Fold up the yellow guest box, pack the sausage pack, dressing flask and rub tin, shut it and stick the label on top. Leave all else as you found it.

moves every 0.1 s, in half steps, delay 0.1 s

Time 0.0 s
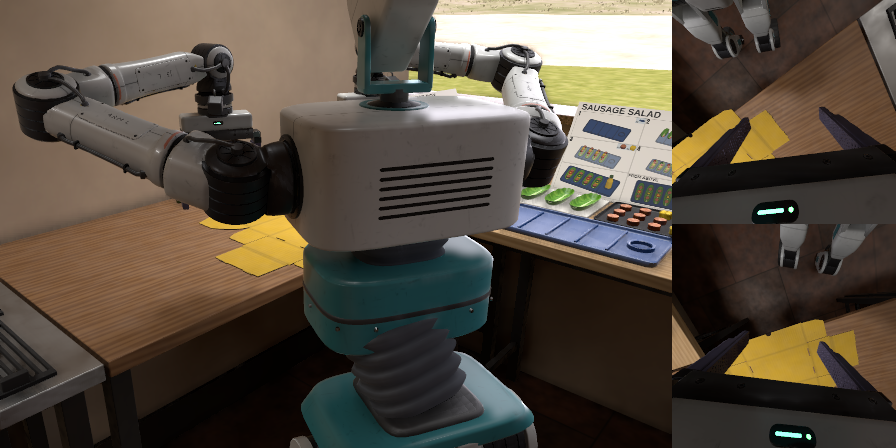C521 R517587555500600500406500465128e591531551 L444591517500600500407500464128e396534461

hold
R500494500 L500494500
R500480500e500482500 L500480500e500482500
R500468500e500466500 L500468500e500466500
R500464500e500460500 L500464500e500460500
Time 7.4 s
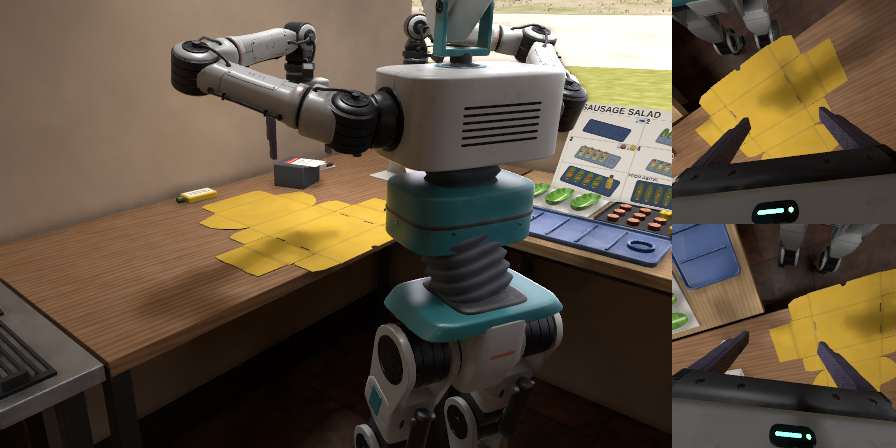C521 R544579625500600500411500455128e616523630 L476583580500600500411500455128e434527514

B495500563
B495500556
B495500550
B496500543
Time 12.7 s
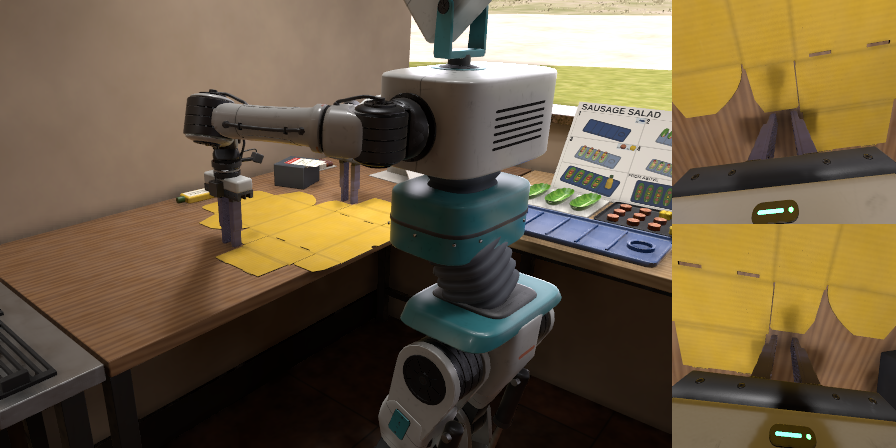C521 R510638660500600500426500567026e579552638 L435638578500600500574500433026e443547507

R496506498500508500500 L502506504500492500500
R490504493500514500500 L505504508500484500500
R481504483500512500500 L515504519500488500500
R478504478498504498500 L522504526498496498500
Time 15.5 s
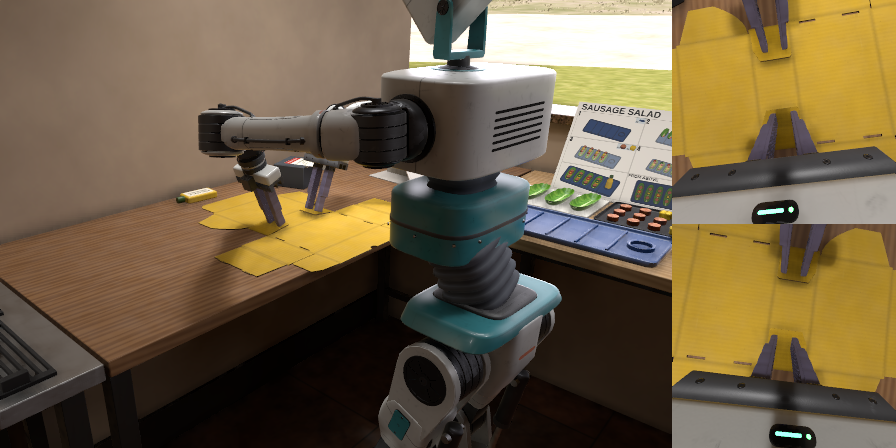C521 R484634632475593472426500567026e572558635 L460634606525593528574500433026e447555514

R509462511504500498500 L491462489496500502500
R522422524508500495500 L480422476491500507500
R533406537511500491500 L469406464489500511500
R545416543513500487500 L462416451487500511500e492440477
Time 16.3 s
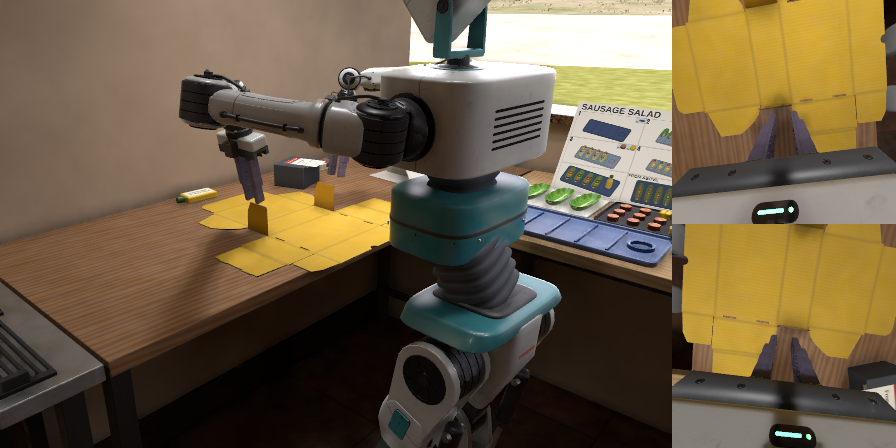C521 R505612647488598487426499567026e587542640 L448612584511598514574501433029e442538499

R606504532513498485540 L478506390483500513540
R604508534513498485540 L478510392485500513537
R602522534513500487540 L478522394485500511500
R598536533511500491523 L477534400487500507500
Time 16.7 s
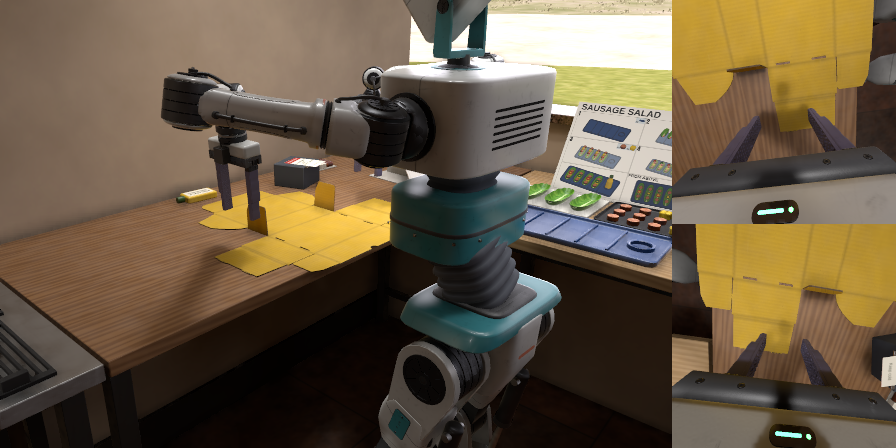C521 R525614653496600497425499567075e599541642 L444614563503600505574501433088e440537487

R592546531504500494500 L479546404492500503500e500516424
R584554526 L482556412e503518426
R559570518e540520497 L488570439e503522454
R531580510e512518499 L494580467
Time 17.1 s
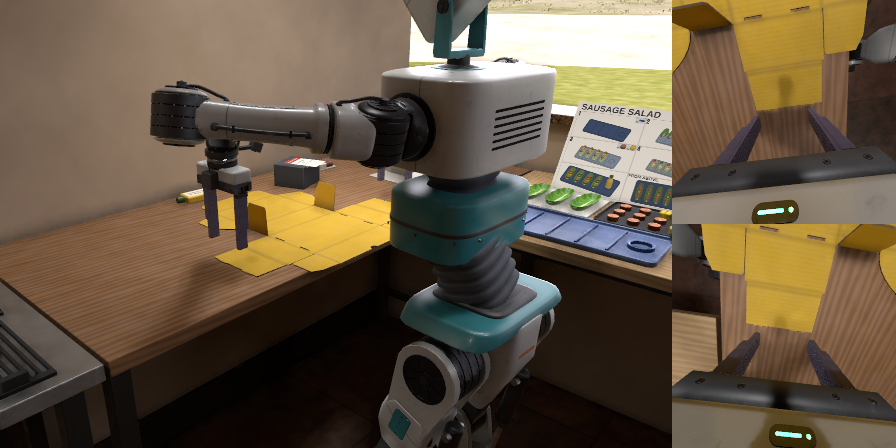C521 R545627660499600500426500567088e617545641 L439627542500600500575500433088e440541469

R512564505e498520502 L497564488
R502538500e496514502 L498538498
L500514502
R500504500
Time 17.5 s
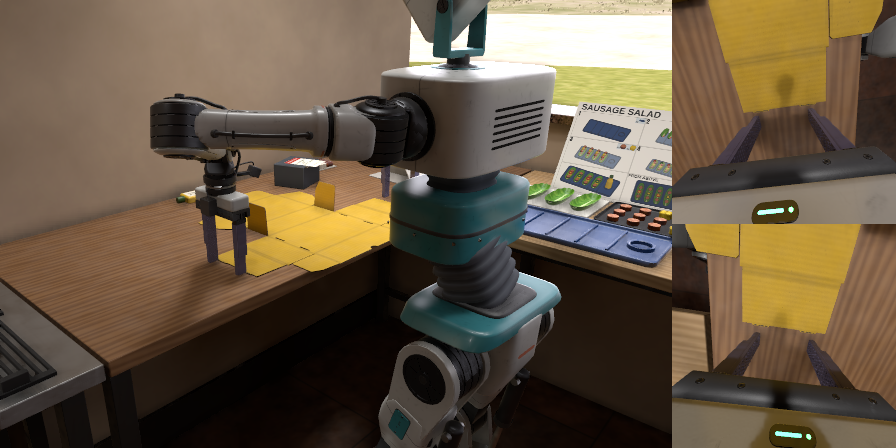C521 R547636660500600500426500567088e617548641 L439636541500600500574500433088e440544470

hold
L500500500
R500500498
R496506496500506500500 L502506502500494500500
R492510493500512500500 L504512506500490500500
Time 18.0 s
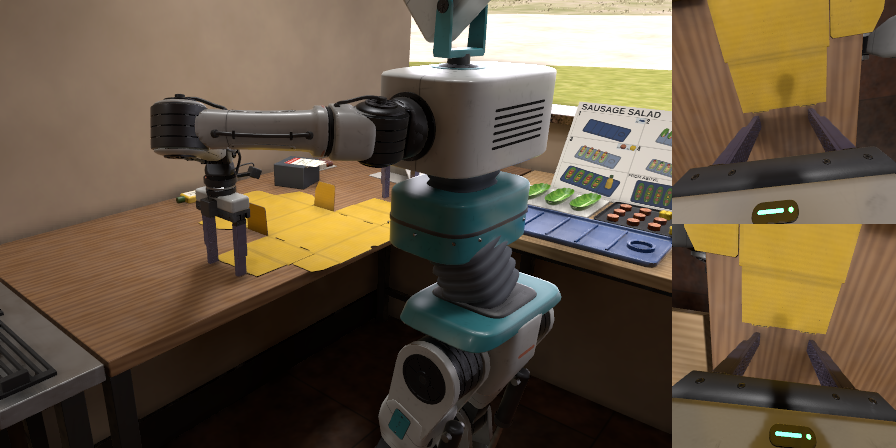C521 R547637660500600500426500567088e616548641 L439637541500600500575500434088e440544470

R487508487 L511510513
R481504481 L517504519500498500500
R485502485496500498500 L517502517498498496500
R485500485492500495500 L517500517499500492500
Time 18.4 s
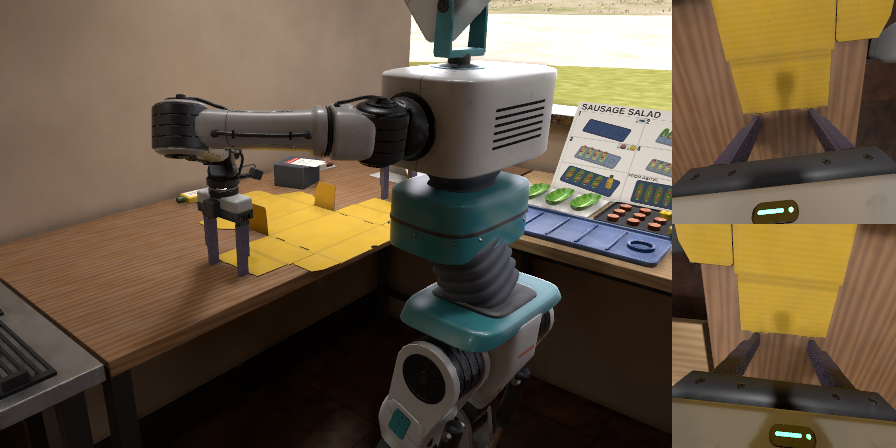C521 R546638659502600501429500570088e614548641 L440638542499600498577500437088e439545473

R483498485490490497500 L515498519501512490500
R483496485492482501500 L515496519503520490500
R485482485 L515482517
R481464481496496506500 L519464519504504496500
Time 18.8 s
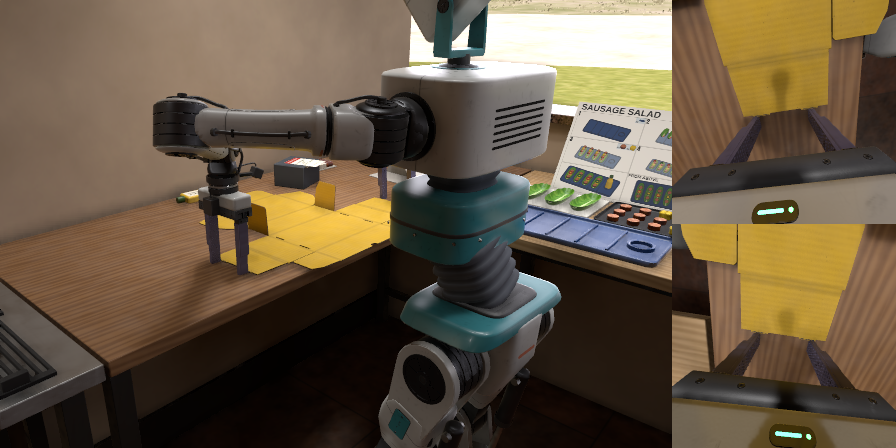C521 R545637659505600499425505566088e612548642 L440637542501600495573496431088e439544474

R478454476497498508500 L522452524506500498500
R474452472497498508500 L526450528508502499500
R468456466497498508500 L530454532508502499500
R467462463497500508500 L534460535508500499500
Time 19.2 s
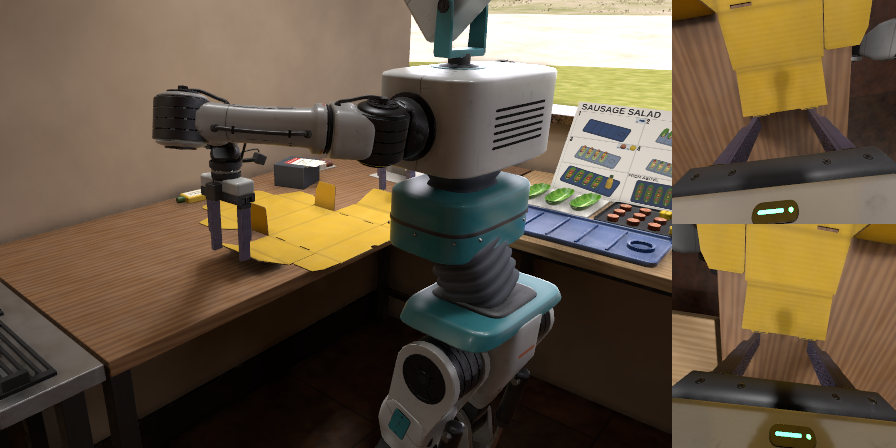C521 R544628657504600501426502567088e613545641 L442628544500600496574498433088e439541474

R470474466 L530474530508500499500
R482490479 L517492517
R506514506 L493512491
R528530530 L472528470
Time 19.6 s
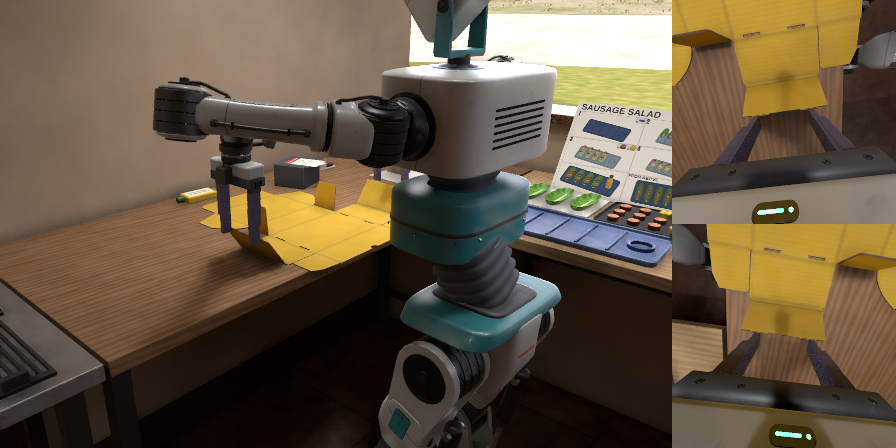C521 R539621652501600501426500567088e613543641 L446622549499600499574500433088e439540475

R535530539 L467528463
R530510532500500502460 L472510466500500500460
R523468510500500502460e527482494 L494468477500500500460e506482474
R515436481500500500460 L519436485500500500460
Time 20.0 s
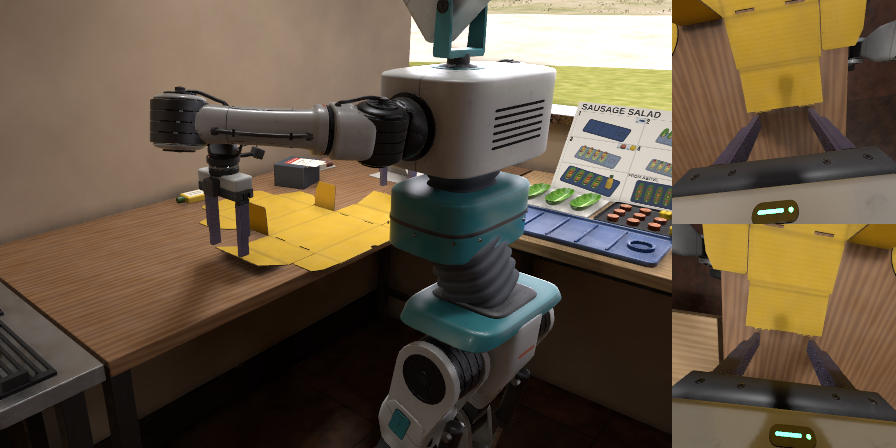C521 R545626659500600500426500567088e617545641 L440626542500600500574500433088e440542469

R516448441 L559448488
R519480409 L593480491498500500460
R520494395500500500460 L609494492500500500474
R520500393498500500477 L609500492
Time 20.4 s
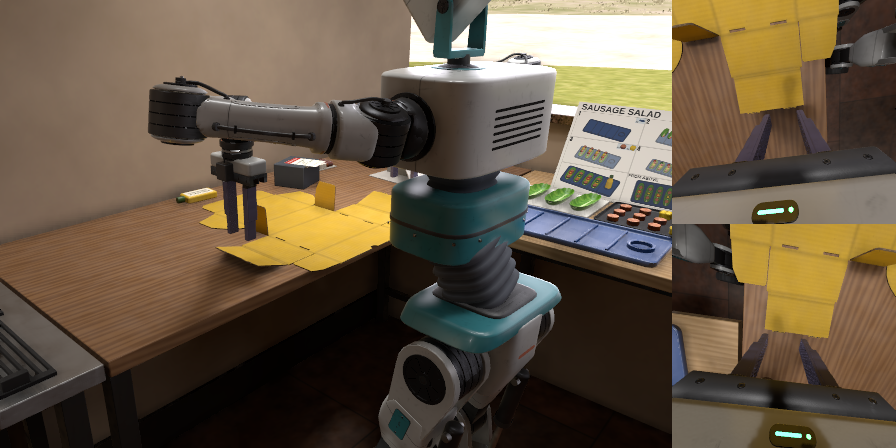C521 R550616645500600501426499567048e625541639 L454616539499600500574501433048e441537466

R516518399 L601518495
R507542412 L588544503498500498500
R500574440 L560574506e492520554
R496592470e475524508 L532592506e493530542
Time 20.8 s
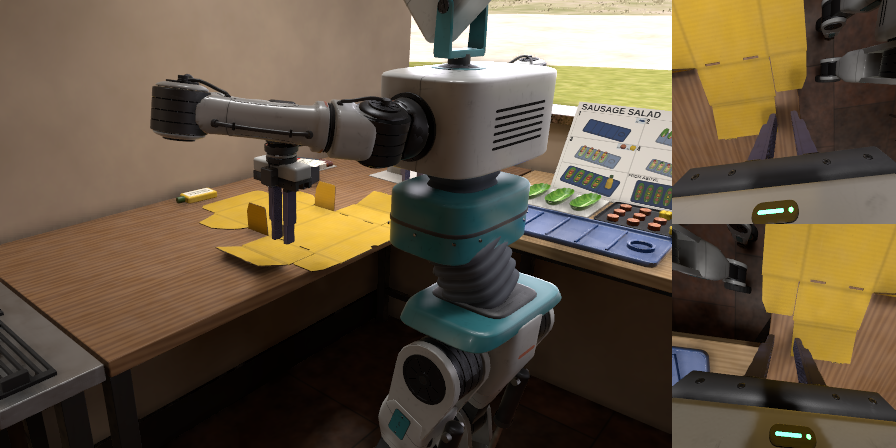C521 R552620626500600501426500567026e626543639 L473621539499600500574501433026e440538473

R497576488 L512576505
R498548496 L502548502
R500522498 L500522500
R500506500
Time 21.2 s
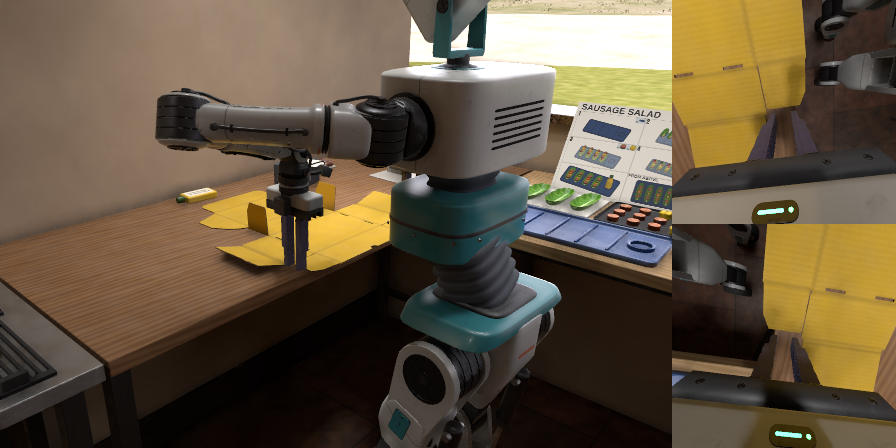C521 R552636622500600500426500567026e621548640 L477636540500600500574500433026e439544480

hold
hold
R498504498500508500500 L506504504500492500500
R496510494500514500500 L513510509500486500500
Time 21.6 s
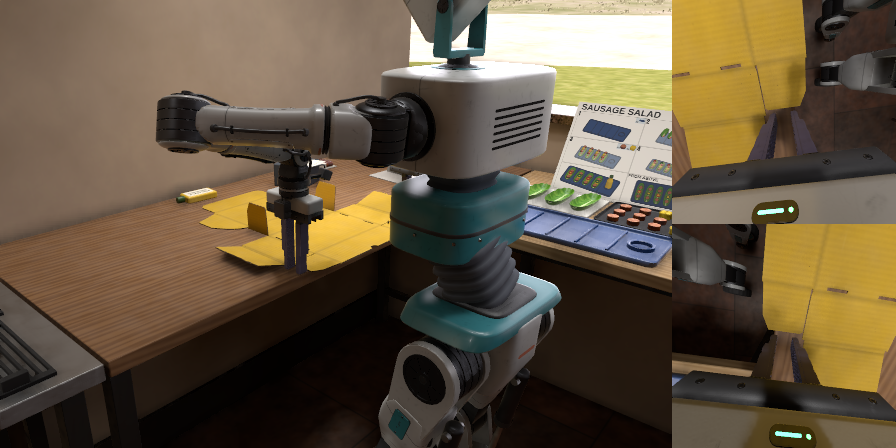C521 R552637622500600500426500567026e622548640 L477637540500600500575500434026e439544480

R489508485500510500500 L519508517500490500500
R482504479498504498500 L524506524500496496500
R483502481491500491500 L518502521493498489500
R483500481481496489500 L516500521490502479500
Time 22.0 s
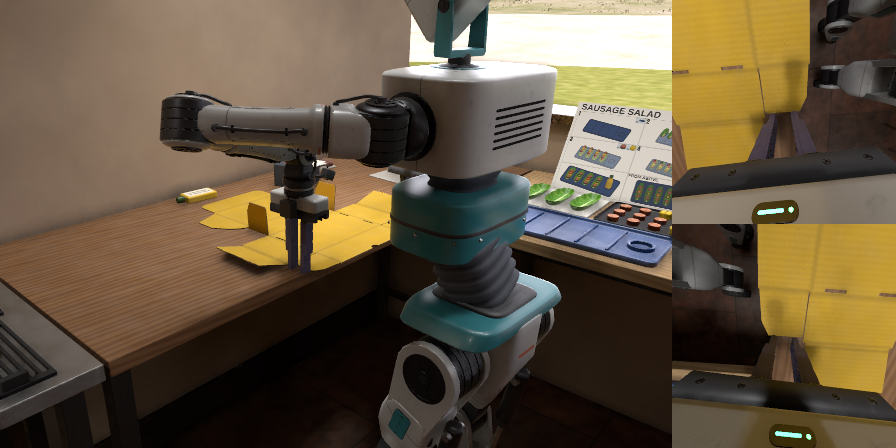C521 R551637621505600500431503572025e616548641 L479637541500600494579497439026e439545486

R481500481480484493500 L516500523495516480500
R481498483486474503500 L516498523505526486500
R481488481491482507500 L516488523511518491500
R482472479 L520472524511506493500
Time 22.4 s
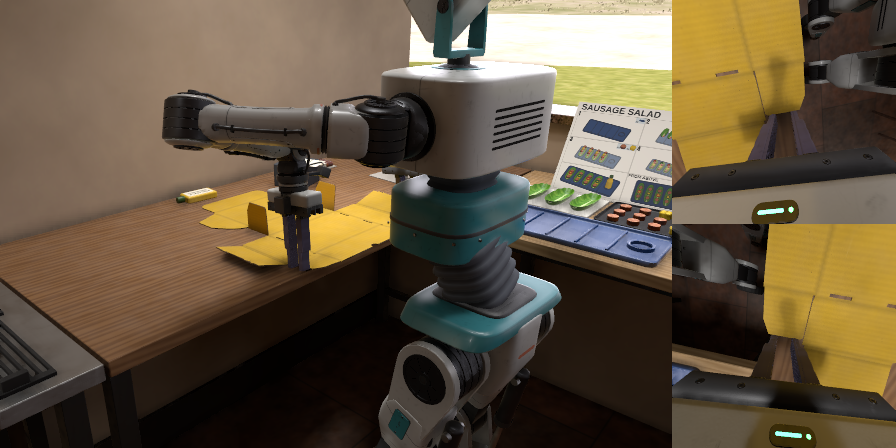C521 R551637621511599495424512564026e613548642 L479637541505599489571488431026e439545488

R478458472497500512500 L522458526514500497500
R474456468499504518500 L528454530518498501500e502472498
R469460464501504518500e508480499 L532458534518496503500
R465464459501502516500 L537464541516496503500
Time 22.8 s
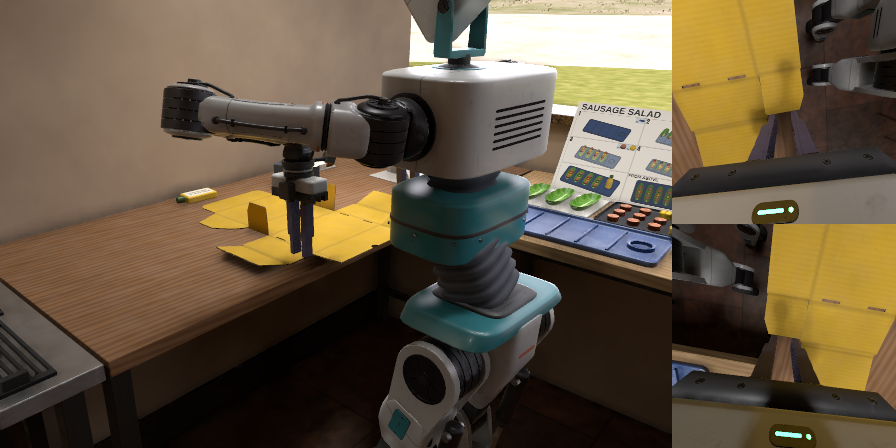C521 R549627619505600499425505566025e615545641 L481628543501600495574495432026e439541487

R458472451499500510500 L544470549510498501500
R454476448 L546476552
R452484446 L546484554
R454496448498500502500 L546498554
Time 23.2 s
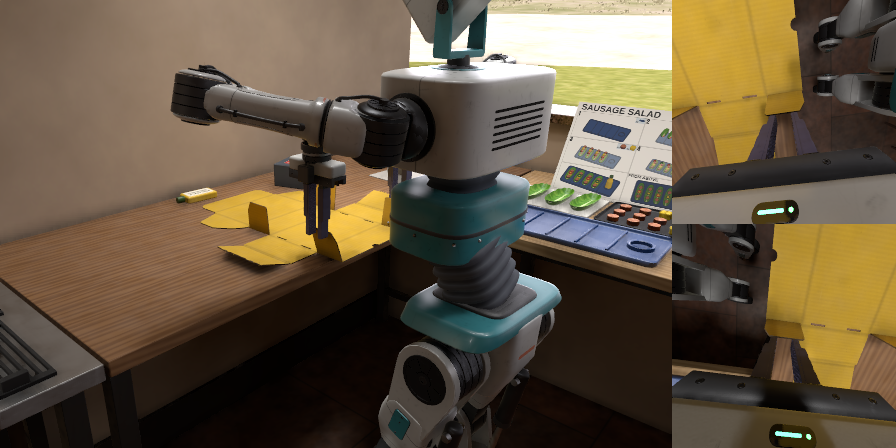C521 R540621609500600500425500567026e608541642 L490621553499600499575500434026e442536497

R456516449489500509500 L546516552511500489500
R459530453481500519500 L543530547521500482500
R467542461474500522500e524538502 L533540539526500478500
R472546470474500524500e540538501 L528546530528502476500e485544461
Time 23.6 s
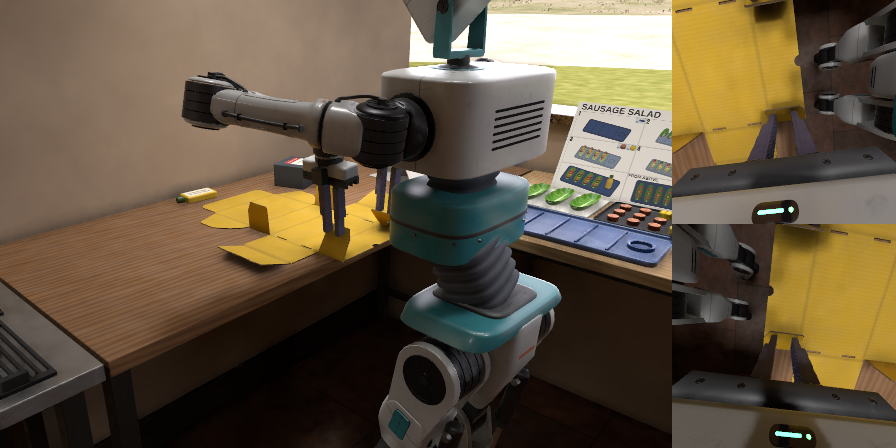C521 R530626597490599488425500567026e601546642 L500627565510599511575500434026e443543504

R481542481474500522500 L519542519526502478500e484542451
R487532487476500520500 L511532513524500480500
R492522493485500515500 L508524507515500487500
R496514496493500508500 L504514502506500494500
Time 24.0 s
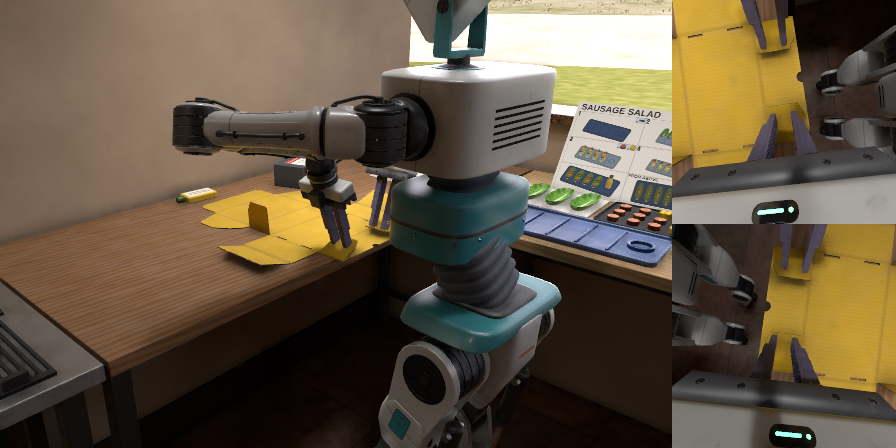C521 R527633594477594473425500567026e608552642 L503633568524594526574500433026e440550496

L502508500502500498500
R502498500 L498500498500500500500
R509462509498500500500 L493476489489500509500
R515420519498500502540 L484450479476500520540
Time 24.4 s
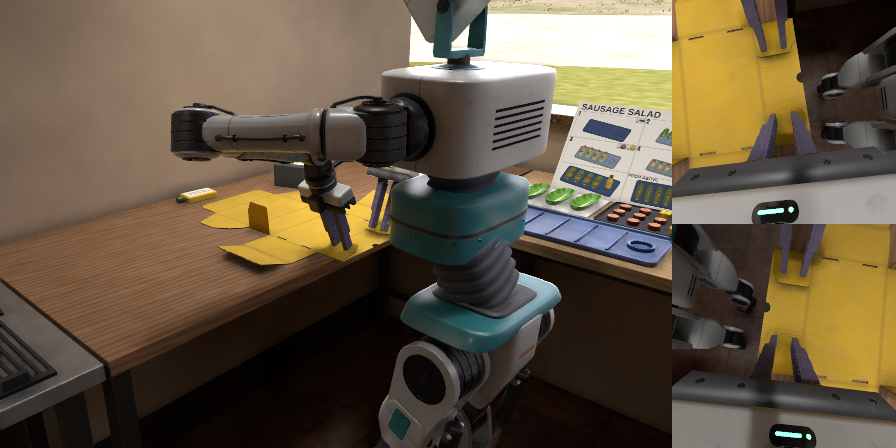C521 R527631595475593472425500567026e612553642 L503633567522594525574500433026e440550495

R500406524498500504540 L471440464472500524540
R472418520496500504540 L458444451472500524540
R433444507496500502540e447476506 L448464442474500522540
R404470497496500502540e411482507 L448486442478500520540
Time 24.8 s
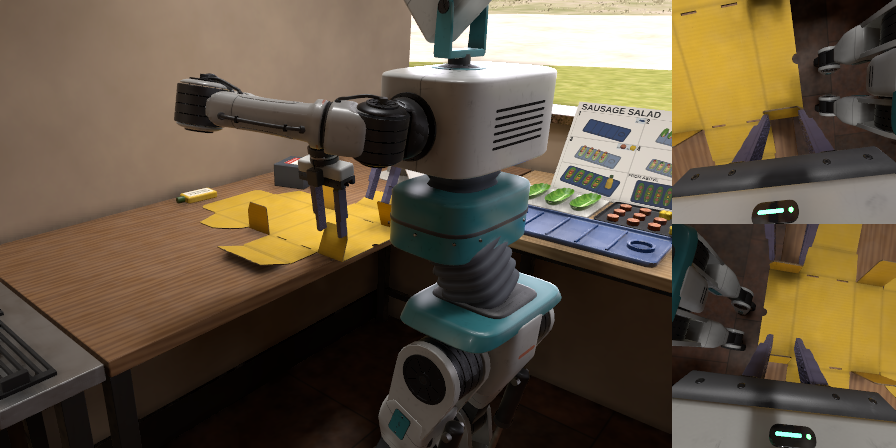C521 R521614598472591469426500567062e611546642 L495621558505600506574500433072e442538499

R394498490498500502540 L461506457487500513540
R397520488498500504540 L478516476494500504524
R403540489498500504536 L491520487
R411558489498502504500 L496520496
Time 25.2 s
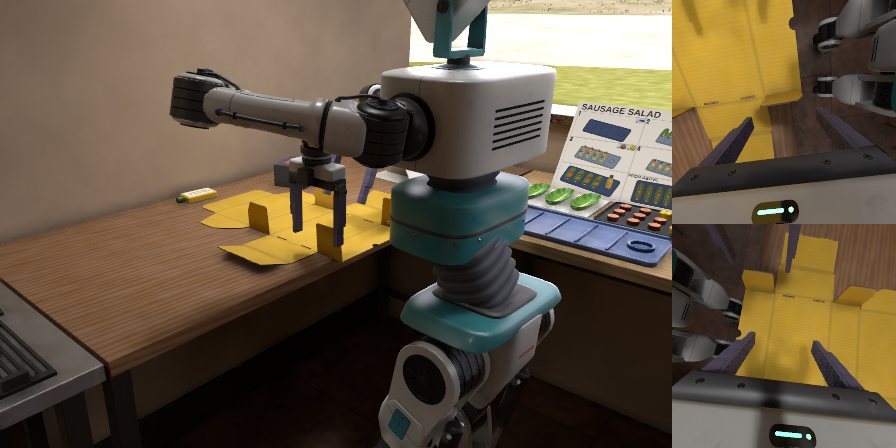C521 R499617596472590467425501566120e590548641 L489624551500600500574500433116e441538496

R427576491498502504500 L502520502
R446584492498500506500 L507518511e505502520
R470570496 L520516524
R492550501 L528512532502500500488
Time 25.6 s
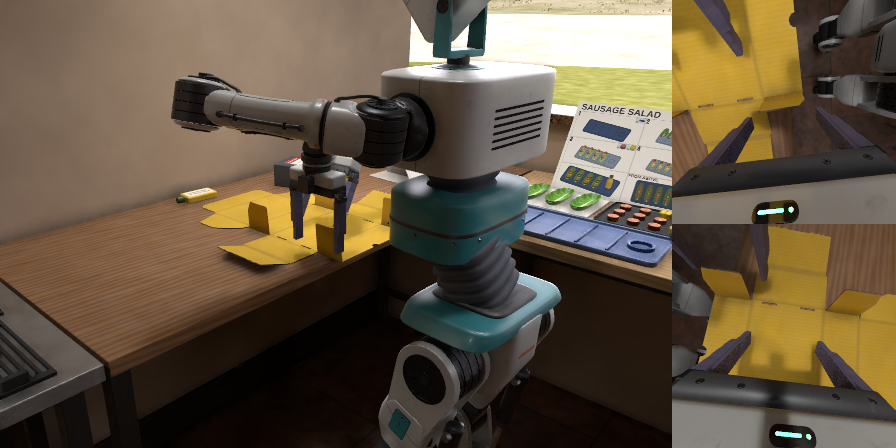C521 R487631594470589465425501566120e579556638 L490628552500600500574500433116e441539498

R500542502500502502500 L524508526
R502538500 L513504517
R502532500 L503502508500500500500
R502534500
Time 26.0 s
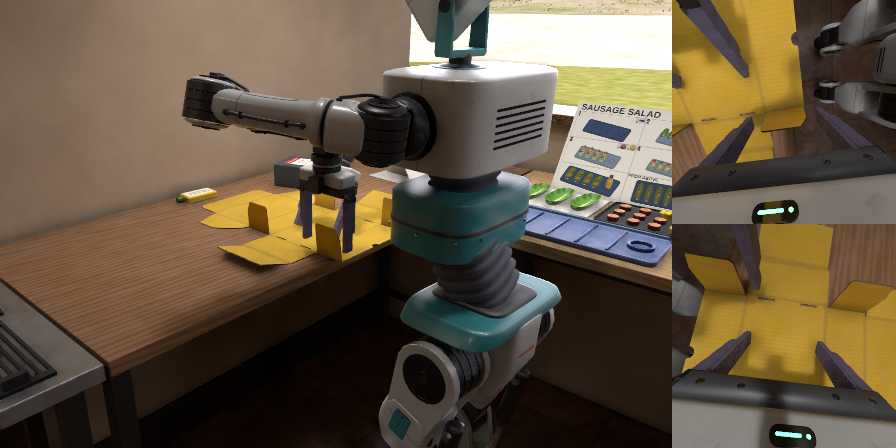C521 R487635594468588464425500567120e579560637 L495629557500600500574500433104e444540506

hold
hold
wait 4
L496502504
L494502504
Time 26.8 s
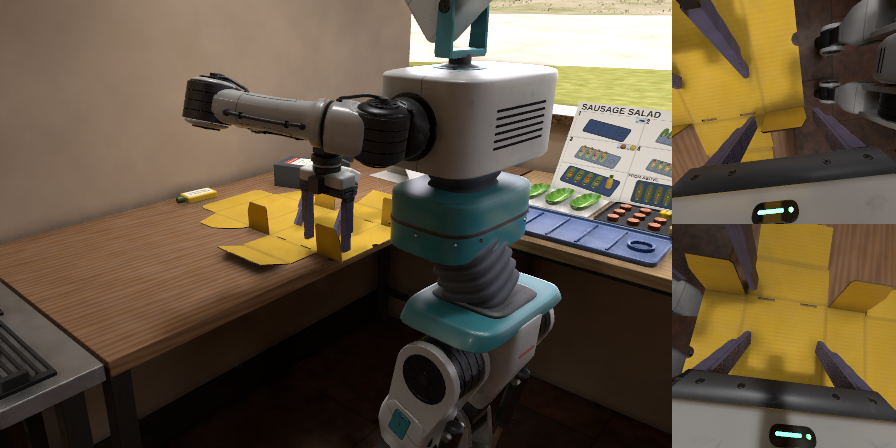C521 R487636594468588464425500567120e579560637 L494629557500600500574500433104e443540506

hold
hold
hold
L491500517
L482500531
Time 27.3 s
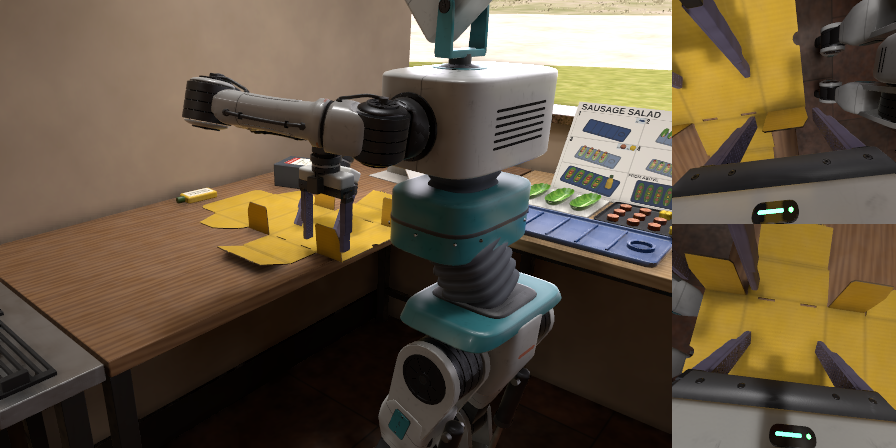C521 R487636594468588464425500567120e579560637 L494629557500600500574500433104e443541506

L478494530
L476484526
L470474528506498500500
L466470530510498497500
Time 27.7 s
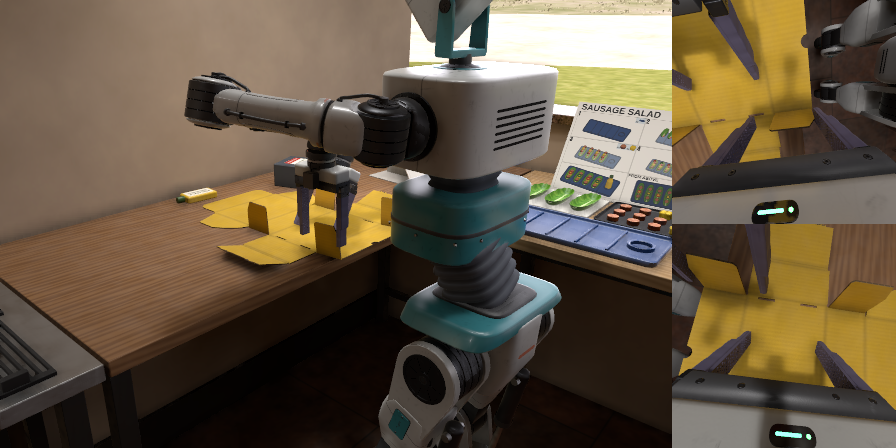C521 R486635595468588464426500567120e579560637 L491626562502600499574498433106e444540506

L457466535512498495500
L449466542514498495500
L442474546514498495507
L440488548514500497500
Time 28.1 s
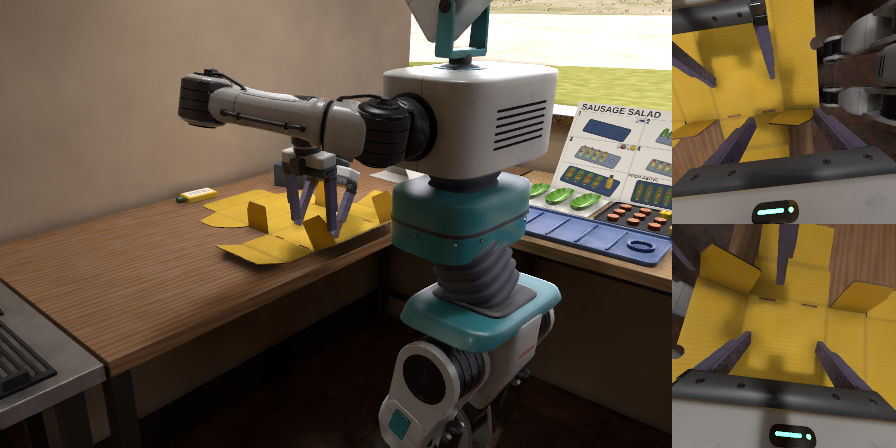C521 R486635595467588465426500567120e579560637 L484618568508600505575497434106e442539500

L442502548512500497500
L445514544512500499500e498510496
L451524538512500499500e498510496
L460530529510500499500e498516498
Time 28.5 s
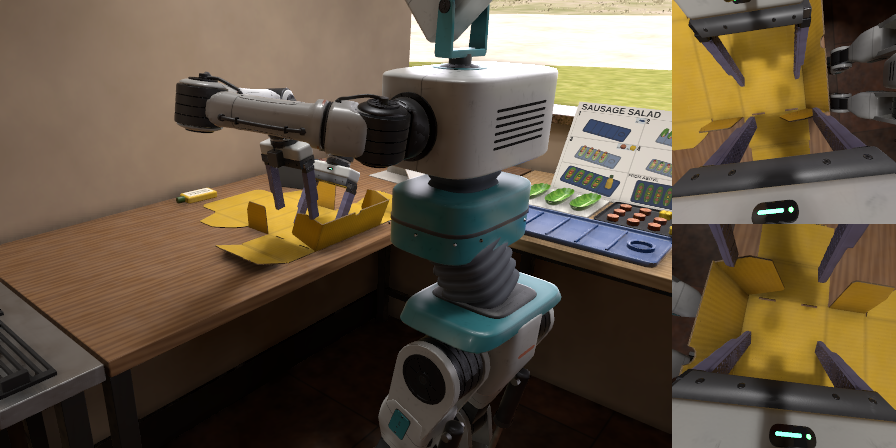C521 R486636595467588464426500567120e579560637 L474616577514598512574498433104e441540499

L471528518
R506526496502498498508 L483522511
R504492500 L488518505
R504450504500498496500
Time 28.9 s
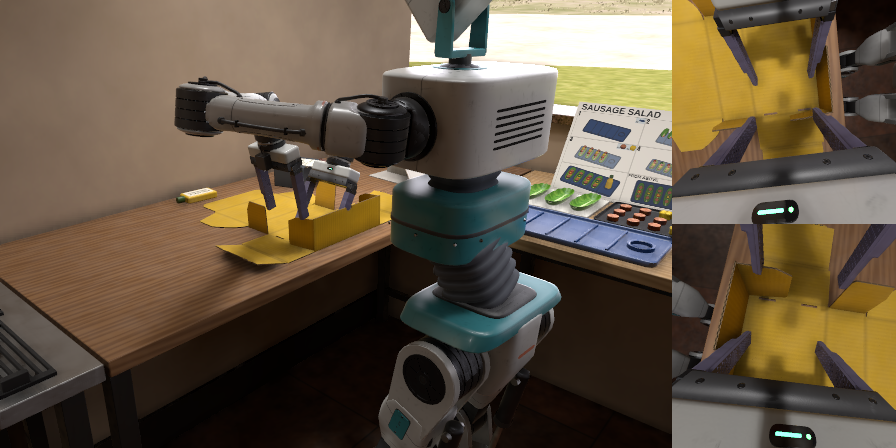C521 R486635595468588465426500567120e579560637 L470618580516598514574497433105e441542499

R497410510e507446509
R503402508e506446506
R522412504500502498500e523454510
R540434495498502498500
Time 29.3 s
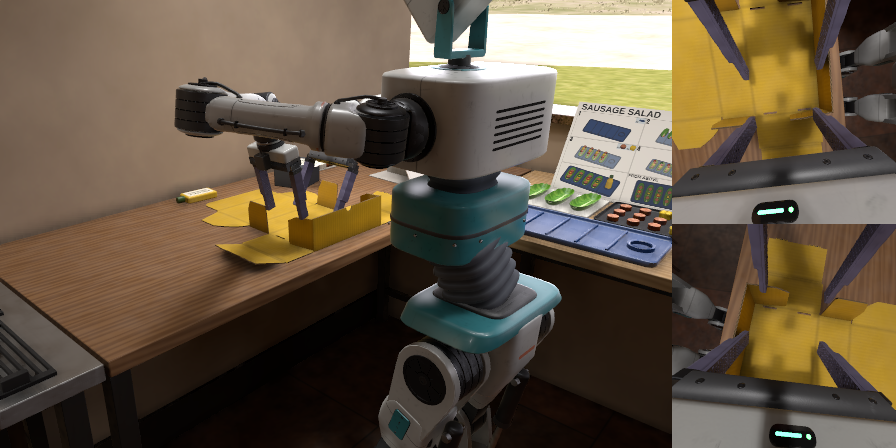C521 R487617596469588465426501567128e582549639 L470618581517598514575497433105e441542499

R541496491
R525558494498500498500
R510594497
R498596502498500498500
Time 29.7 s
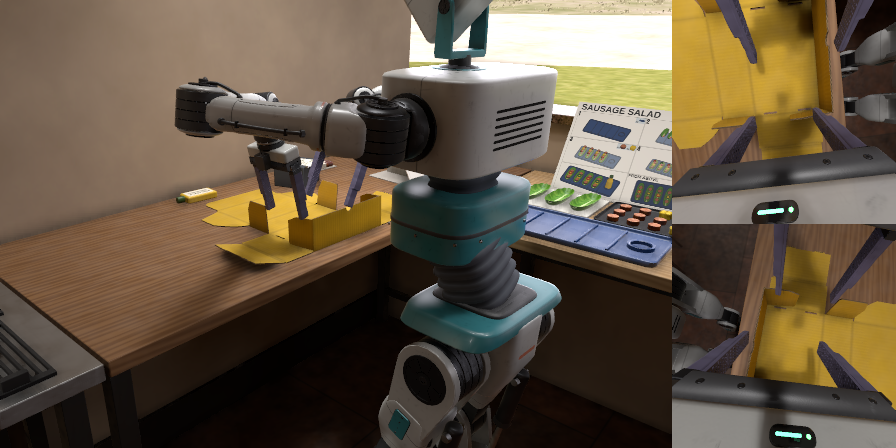C521 R495620595470588464427502568128e586553640 L470618581517598514574497433105e441542499

R494576506498500498500
R491554509498500498495 L488512505
R491542509500500500500 L472488522499500510500
R493534508 L455466539495502514517
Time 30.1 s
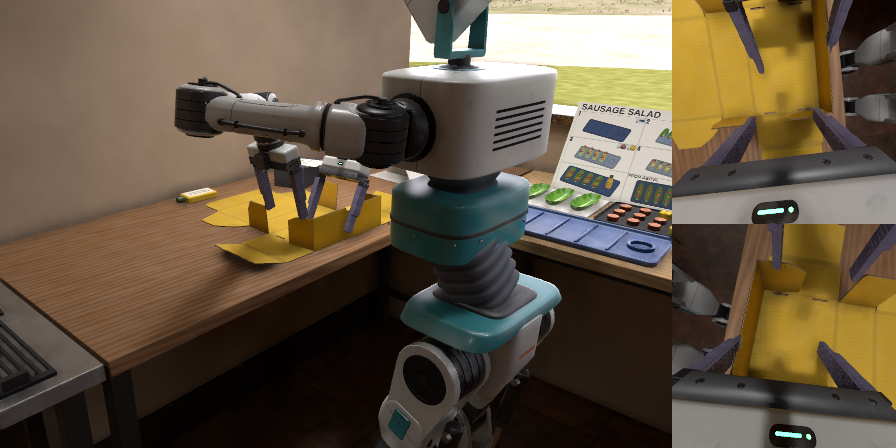C521 R494635596471588463426504568128e584560639 L469618581516598514575497433104e442541501

R500528502 L446468558495502514500
R502526502 L437488569493502512500
L432510573491502509500
L439524568491502509500
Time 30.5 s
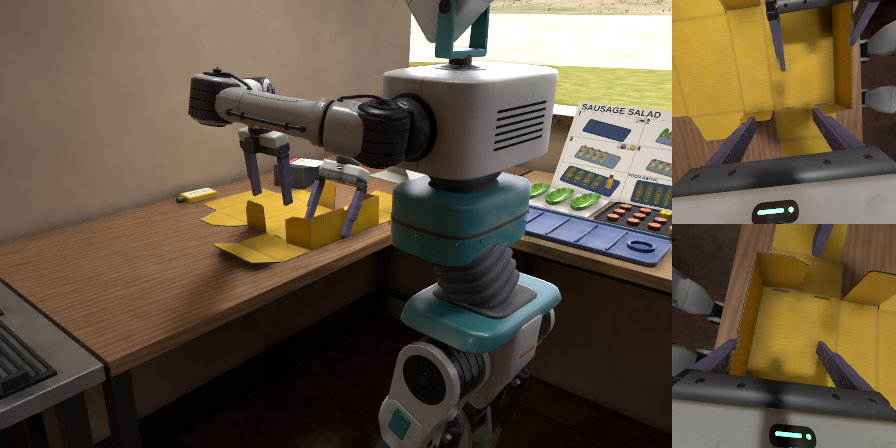C521 R493635596468588465427501568124e585560639 L456613594508599508574499432118e448540517

L461556541491502511500
L483582515493502512482
L494574500495502508500
L498548498496502504500
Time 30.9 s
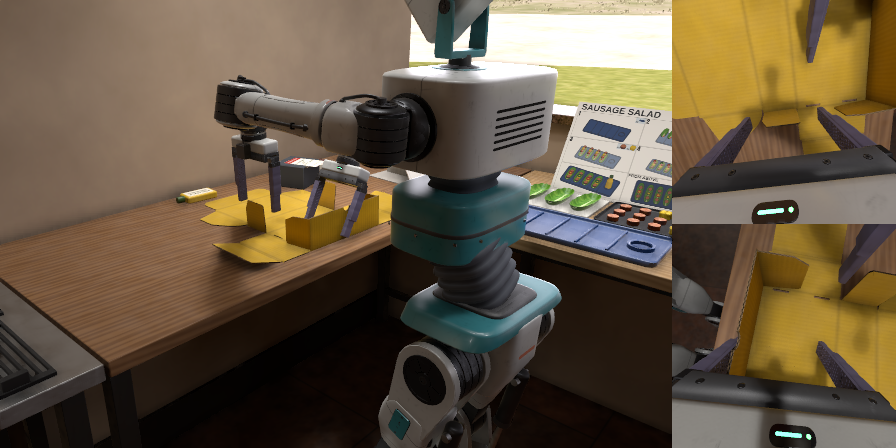C521 R493635596468588465427501568124e585560639 L450623601502600502573500431122e453545526

L498524500
L498510502500500502500
hold
hold
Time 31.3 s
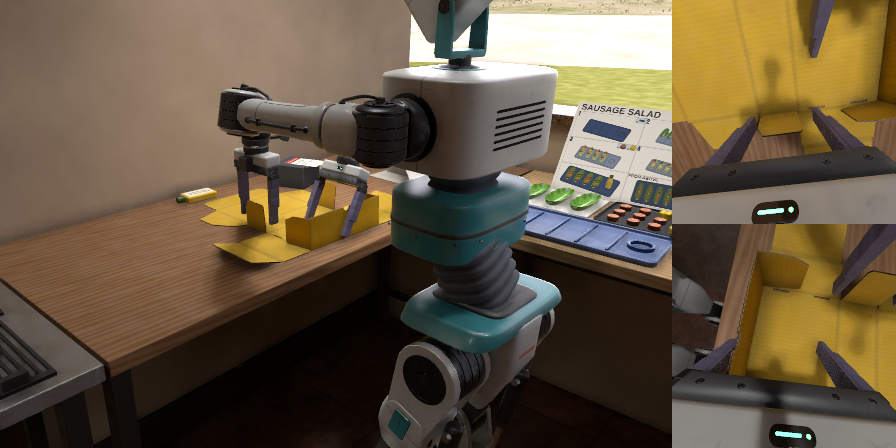C521 R493635596468588465427500568124e585560639 L450629600500600500572500431104e454548527

hold
L498502502
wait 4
L498504502
L498506502
hold
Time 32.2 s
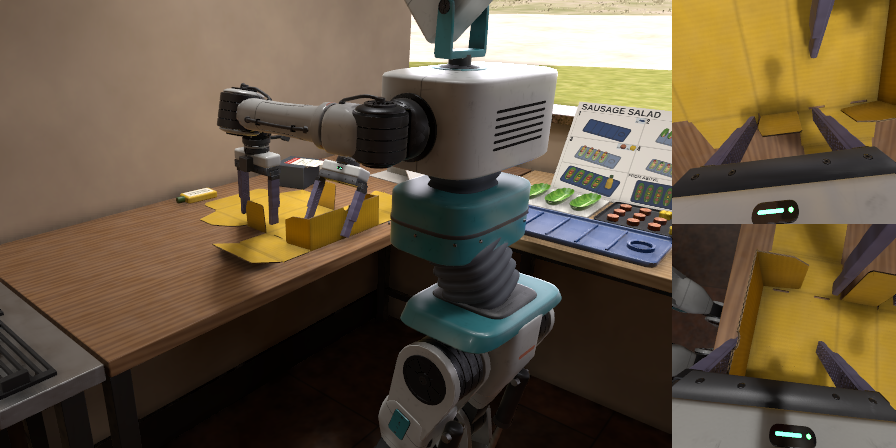C521 R493635596468588465427500568124e585560639 L450629600500600500572500431104e454548527

hold
hold
L504502496
L511500491
L513494487
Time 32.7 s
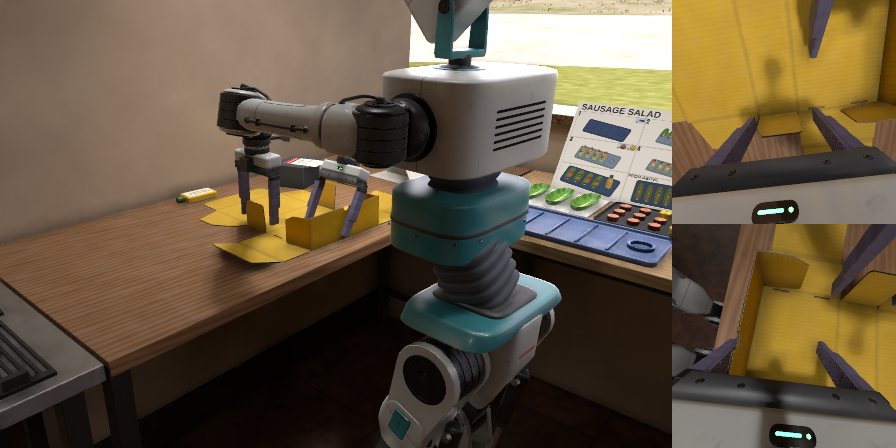C521 R493635596468588465427500568124e585560639 L451629600500600500572500431104e454548526

L519488483
L524480478500502494500
L528474474503502490500
L535472464503500488507e477476456
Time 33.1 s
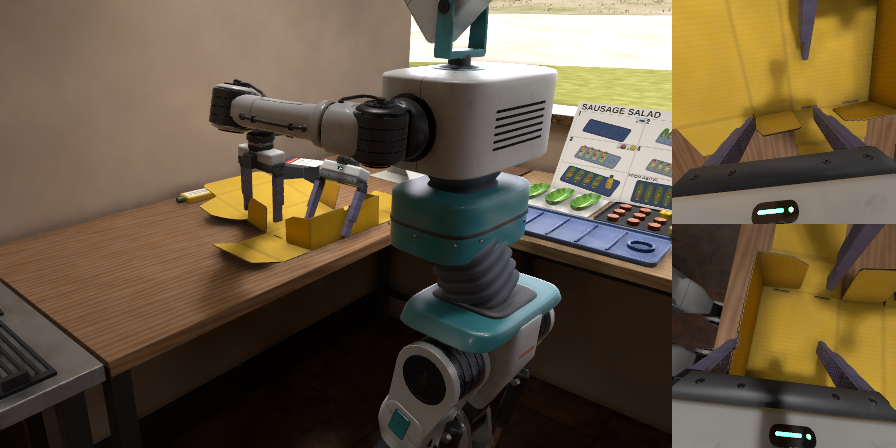C521 R493635596468588465427500568124e585560639 L453624597499600504572503430107e449544519

L543474457503500484490
L550482452503500484500
L550494450503502484500
L544508453501502484500
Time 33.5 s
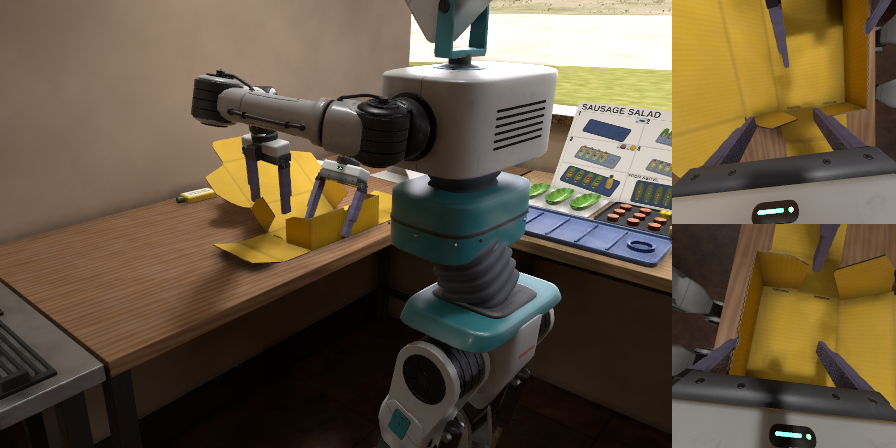C521 R493635596468588465426500568124e585560639 L461617589505599511572504431106e444539507

L537518461501500486500
L533530464499500488490
L528536468499500488472
L513538481497500490500
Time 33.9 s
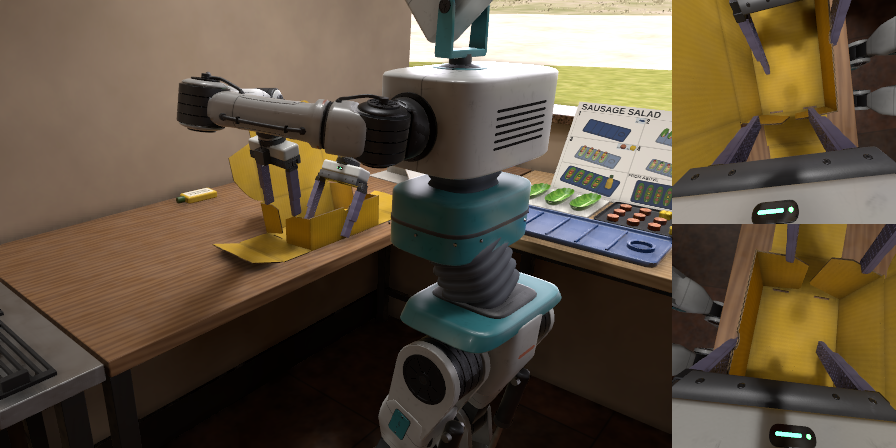C521 R493635596468588465426500568124e585560639 L469617582511598517572504430078e441541498

L500534494
L500536496
R502516500497500492504 L500534498
R506480500
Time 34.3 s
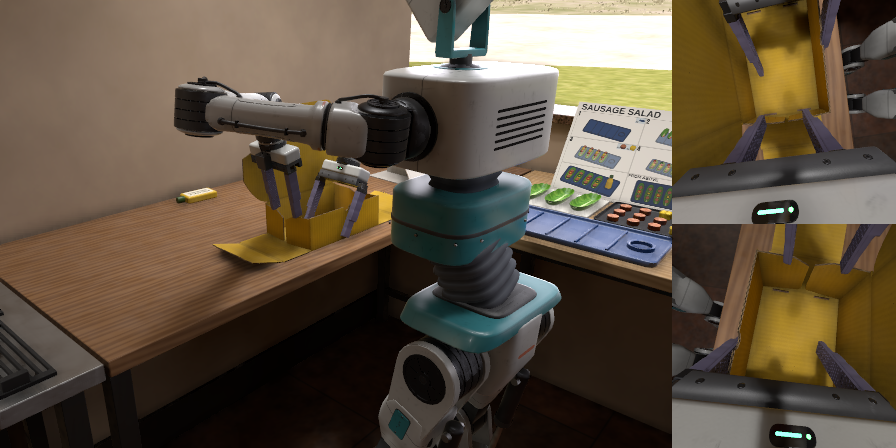C521 R493635596468588465426500568124e585560639 L470618581513598517572502430068e441542498

R508436501e506460506
R508400507
R515400513500500496500
R526414532504500494500
